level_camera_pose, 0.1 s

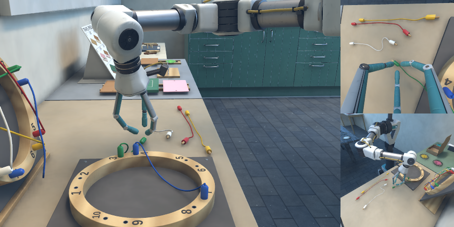R -76 331 847, 10 91 41, -22 42 -88, 23, tips 0 -18 199, 15 9 199, -16 9 199. Base. Camera 1145, 0 32 95, 100 0 0
R481583462510591541478542412023t500500500i500500500m500500500 B500500500

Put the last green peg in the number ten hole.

R480585462510591541478543412023i499500500
